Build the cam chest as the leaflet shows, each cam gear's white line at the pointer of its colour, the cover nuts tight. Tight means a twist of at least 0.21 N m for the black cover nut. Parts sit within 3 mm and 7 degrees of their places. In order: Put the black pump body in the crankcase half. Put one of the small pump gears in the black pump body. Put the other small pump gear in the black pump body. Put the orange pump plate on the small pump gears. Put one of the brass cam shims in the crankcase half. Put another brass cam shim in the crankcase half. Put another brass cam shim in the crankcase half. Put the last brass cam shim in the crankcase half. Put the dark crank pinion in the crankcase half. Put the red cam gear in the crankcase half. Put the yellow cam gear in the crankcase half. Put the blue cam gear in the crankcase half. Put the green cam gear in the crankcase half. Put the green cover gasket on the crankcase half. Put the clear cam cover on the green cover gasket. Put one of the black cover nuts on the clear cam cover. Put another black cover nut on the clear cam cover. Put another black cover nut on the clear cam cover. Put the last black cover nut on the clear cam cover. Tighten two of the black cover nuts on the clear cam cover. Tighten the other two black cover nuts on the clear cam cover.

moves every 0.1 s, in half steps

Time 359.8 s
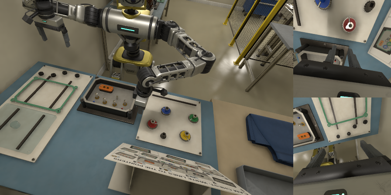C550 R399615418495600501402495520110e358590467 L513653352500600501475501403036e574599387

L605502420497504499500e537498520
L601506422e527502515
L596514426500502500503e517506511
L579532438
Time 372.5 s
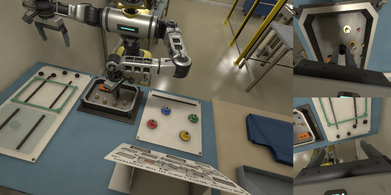C550 R399615418495600501402495520110e358590467 L476661380500600500452500413020e548602380

hold
L503500501500508500500
L503502503500516500500
L503510503500512500500
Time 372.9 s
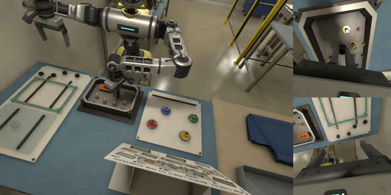C550 R399615418495600501402495520110e358590467 L476661380500600500446500416020e548602380

L501522504500506500500
L501532502
L501544502
L501546502
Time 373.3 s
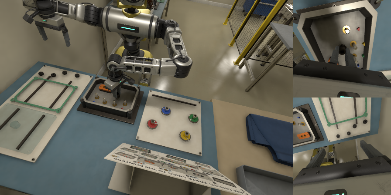C550 R399614419495600501402495520110e358589467 L476662380499600499445499417020e548603380

hold
L501548502
hold
L501546502
L501542502504500499500
